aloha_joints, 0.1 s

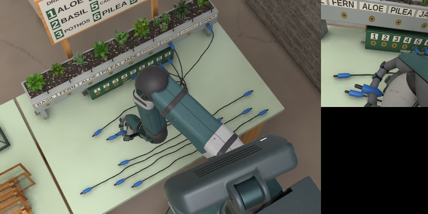R joints -19 64 123 -48 50, 483 188 81, 7 51 -85, 94 -32 -11, 1, tips 18 34 106, 22 56 108, 7 44 66. Torso joints 781. Base. Camera -135 363 1684, 36 -20 -91, -50 -87 -1
[-0.340, 1.115, 2.148, -0.842, 0.876, 0.01, 0.018, 0.034, 0.106, 0.022, 0.056, 0.108, 0.007, 0.044, 0.066, 0.781, 0.000, 0.000, 0.000]

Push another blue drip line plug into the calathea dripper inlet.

[-0.242, 0.941, 2.208, -0.623, 1.019, 0.00, 0.019, 0.046, 0.099, 0.021, 0.044, 0.100, 0.007, 0.044, 0.063, 0.781, 0.000, 0.000, 0.000]
